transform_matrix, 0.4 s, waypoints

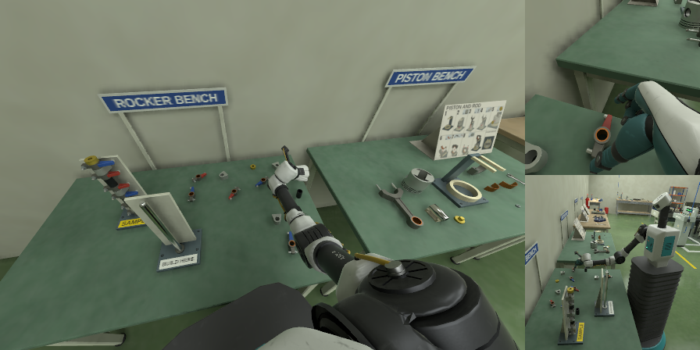R 582 -492 55, 55 -15 -82, -26 -97 0, 66, tips 15 -8 124, 15 101 125, 6 43 74, -10 41 66, -22 39 59. Base. Head -26 44. Camera 85 -41 703, 62 -32 -72, -44 -90 2
matrix: 0.791 -0.260 0.554 0.582 -0.210 -0.966 -0.153 -0.492 0.575 0.005 -0.818 0.055; gripper: 0.066; thumb: 0.015 -0.008 0.124; index: 0.015 0.101 0.125; middle: 0.006 0.043 0.074; ring: -0.010 0.041 0.066; little: -0.022 0.039 0.059
base: 0.000 0.000 0.000
head: -0.459 0.762

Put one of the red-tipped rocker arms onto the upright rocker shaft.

matrix: 0.792 -0.268 0.549 0.592 -0.225 -0.963 -0.147 -0.493 0.568 -0.007 -0.823 0.016; index: 0.015 0.102 0.125; middle: 0.006 0.044 0.074
head: -0.457 0.762
